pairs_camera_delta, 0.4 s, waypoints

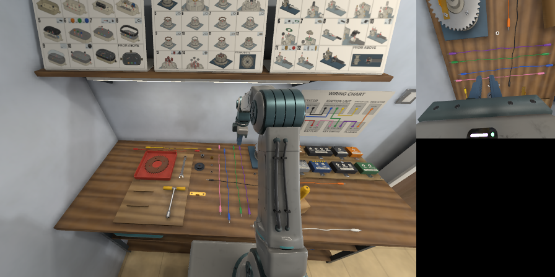R 169 15 818, 1 75 66, -5 66 -75, 17. Base. Head 2 41. Camera 760, 0 -75 -66

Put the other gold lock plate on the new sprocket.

position x=-114 y=+90 z=-36 rotation rx=-0.2 ry=-0.1 rz=+0.0 | base forward=+0 left=+0 turn_left=+0.0
